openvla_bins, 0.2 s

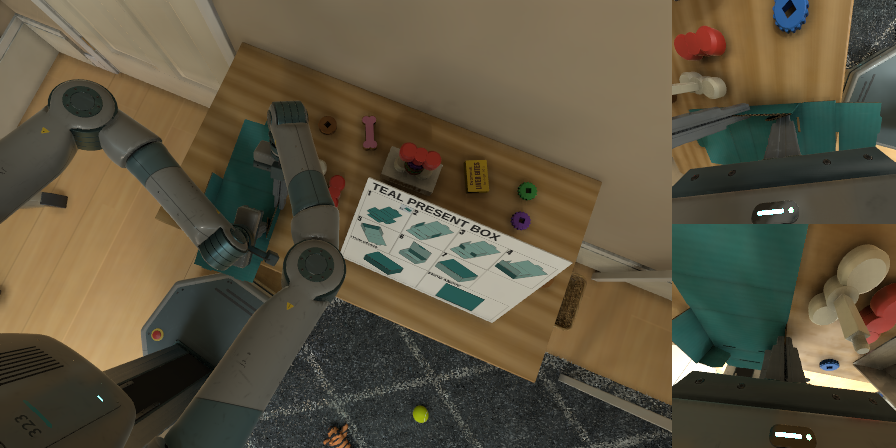R -143 -55 993, -17 62 77, 95 30 -3, 2. L -189 7 999, 10 -15 98, -28 94 17, 0. Base. Camera 1009, -1 -15 -99

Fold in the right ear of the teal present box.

128 128 128 128 128 128 0 113 137 128 115 124 129 0 128 128 128
